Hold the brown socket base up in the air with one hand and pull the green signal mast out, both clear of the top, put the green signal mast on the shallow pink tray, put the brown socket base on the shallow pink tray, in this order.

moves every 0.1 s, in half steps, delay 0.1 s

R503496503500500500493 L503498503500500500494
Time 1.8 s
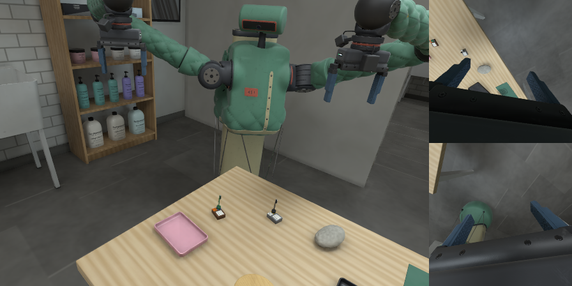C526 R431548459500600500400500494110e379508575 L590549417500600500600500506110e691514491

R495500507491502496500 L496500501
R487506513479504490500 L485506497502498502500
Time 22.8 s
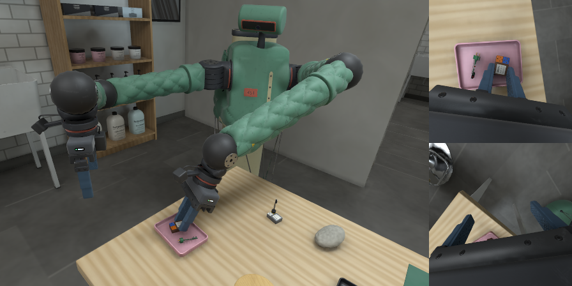C526 R429597382500600500471500596110e395576499 L483623376459589481457500590036e603535462

hold
L500482502
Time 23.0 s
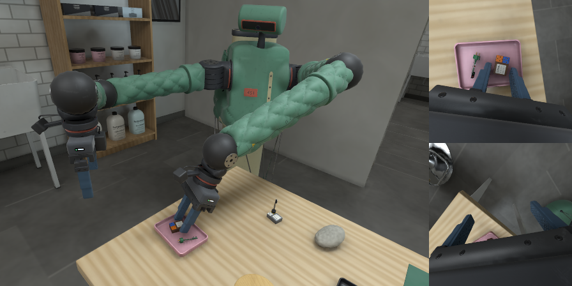C526 R429597382500600500471500596110e395576499 L483623376459589481457500590036e603535462

L500460502
L505434503500500500521e486492503
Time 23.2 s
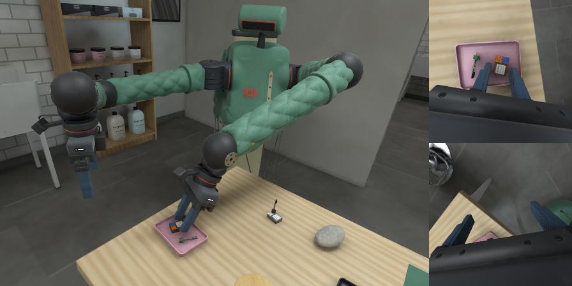C526 R429597382500600500471500596110e395576499 L483620376459589480457500590036e603534463

L509412504e491480506
L519402504500500500540e502474508
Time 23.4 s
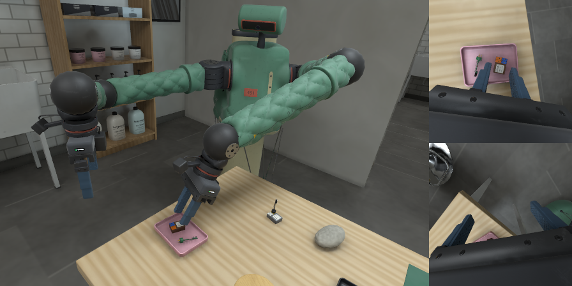C526 R430597382500600500471500596110e395576499 L484612376459589481457500590055e604529464

L534404505500500500529e516476507
L542418505500500500534e524482505
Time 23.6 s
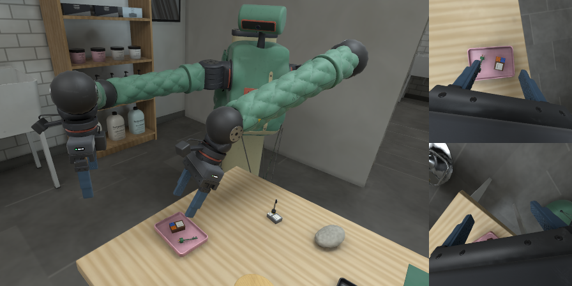C526 R429597382500600500471500596110e395576499 L487602376459589480457500590084e607523466

L542434505e521490502
L530456504
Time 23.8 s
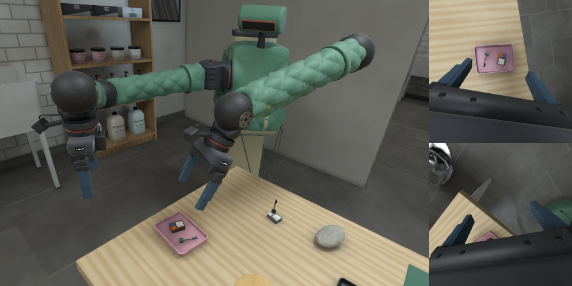C526 R430597382500600500471500596110e395576499 L490597376459589480457500590110e609521466

L513480503
L503494503
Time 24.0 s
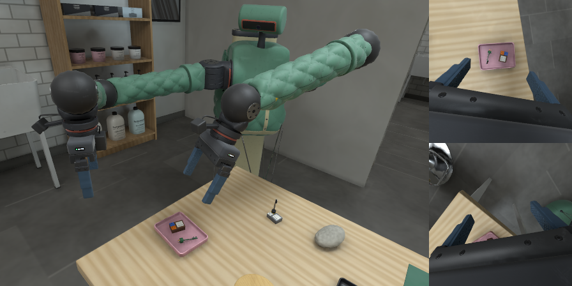C526 R430597382500600500471500596110e395576499 L493593377459589481457500590110e613518467

L502496502
hold
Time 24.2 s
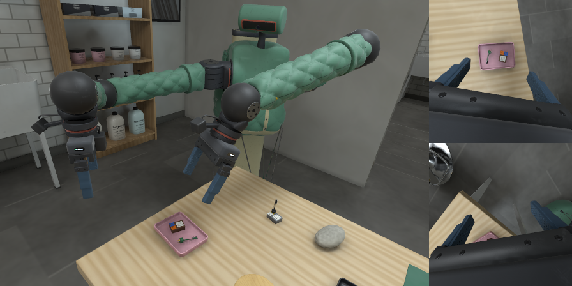C526 R429597382500600500471500596110e395576499 L492593376459589481457500590110e613518467

R503494503
hold
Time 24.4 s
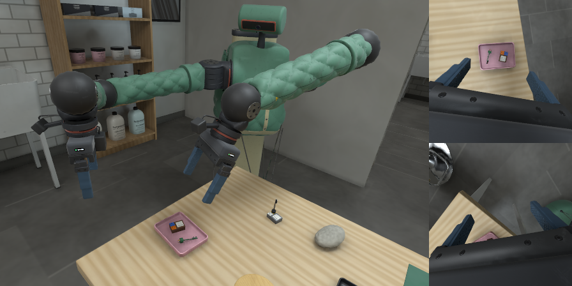C526 R430597382500600500471500596110e395576499 L493593376459589481457500590110e613518467

L503496503
hold
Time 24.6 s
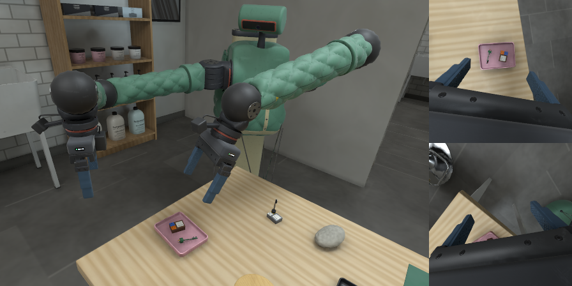C526 R430597382500600500471500596110e395576499 L493593376459589481457500590110e613518467

hold
hold
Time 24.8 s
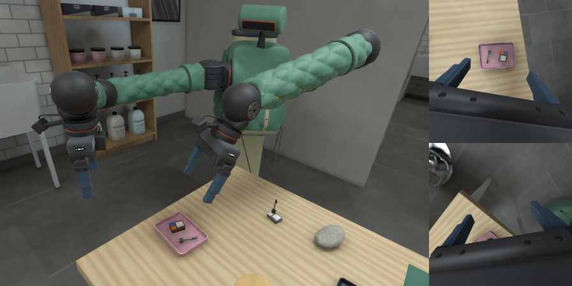C526 R429597382500600500471500596110e395576499 L493593377459589481457500590110e613518467

hold
hold
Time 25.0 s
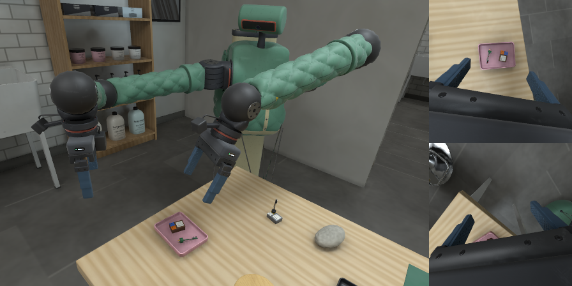C526 R429597382500600500471500596110e395576499 L493593377459589481457500590110e613518467

hold
hold
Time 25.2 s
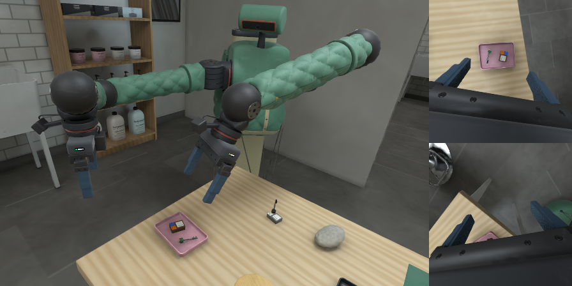C526 R429597382500600500471500596110e395576499 L493593377459589481457500590110e613518467

done
